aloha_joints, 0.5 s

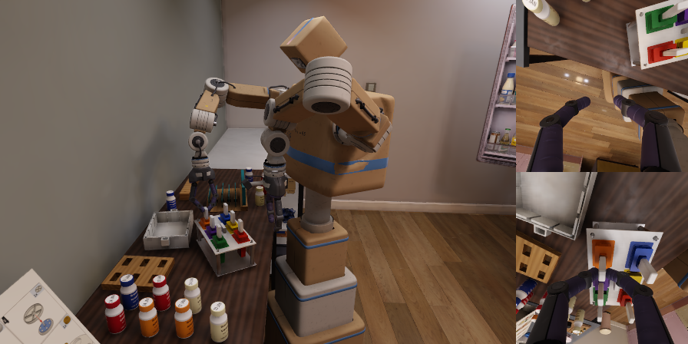R joints 103 6 -117 83 -53 18 -15, 420 -55 154, 0 22 -98, -99 -11 -2, 6, tips 0 -11 145, 0 11 146. L joints 126 33 -121 137 -62 13 -86, 279 236 220, 0 0 -100, -9 -100 0, 34, tips 0 26 146, 0 -25 146. Torso joints 607. Base. Camera 596 1013 683, -31 -89 -35, -94 33 -1
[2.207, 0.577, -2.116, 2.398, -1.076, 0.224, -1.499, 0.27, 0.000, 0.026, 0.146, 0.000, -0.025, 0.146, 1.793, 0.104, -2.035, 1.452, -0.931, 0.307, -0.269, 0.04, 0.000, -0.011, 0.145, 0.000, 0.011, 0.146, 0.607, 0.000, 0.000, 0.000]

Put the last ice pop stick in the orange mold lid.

[2.207, 0.577, -2.116, 2.398, -1.076, 0.224, -1.499, 0.28, 0.000, 0.025, 0.146, 0.000, -0.025, 0.146, 1.819, 0.111, -2.018, 1.469, -0.949, 0.322, -0.258, 0.13, 0.000, -0.017, 0.146, 0.000, 0.017, 0.147, 0.607, 0.000, 0.000, 0.001]
